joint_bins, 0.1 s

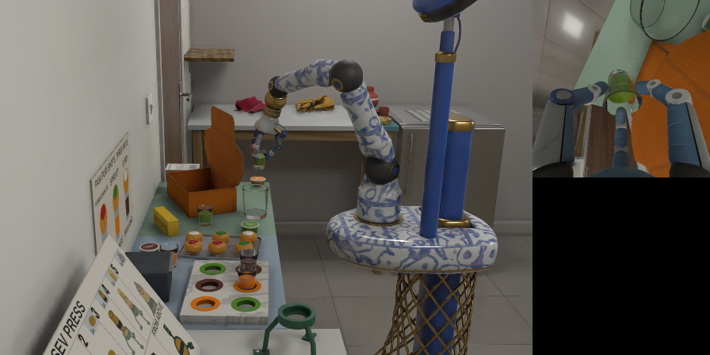R joints -41 27 -89 111 39 59 -67, 442 -215 183, 24 -11 -96, 97 8 24, 44, tips 0 -30 146, 26 15 146, -25 14 146. Torso joints 573. Base. Camera 510 1864 747, -4 -95 -30, -100 4 1

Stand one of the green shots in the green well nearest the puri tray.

104 133 112 135 129 130 139 52 128 128 128 128 128 128 128 128 128 127 128 128 128
